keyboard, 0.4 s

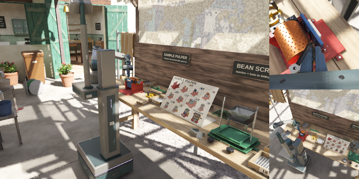R -64 486 1988, 8 74 -66, -99 0 -13, 4. Base. Camera 652, 0 31 95, 100 0 0

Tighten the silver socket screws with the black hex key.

> r15 s1 i1 q5 j1 x4
